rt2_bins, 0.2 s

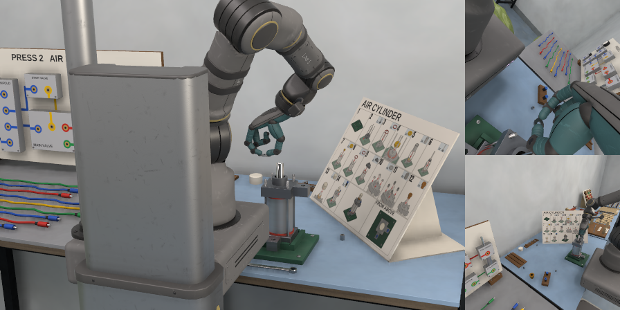R 270 -59 1012, 1 0 -100, 10 99 1, 4, tips 14 27 90, 16 49 92, 6 38 53. Base. Camera -1058 -487 1414, 90 34 -27, 35 -94 -2

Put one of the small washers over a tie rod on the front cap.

0 128 128 109 128 128 128 255 128 128 128 128 128 128 128 128 128 128 128 128
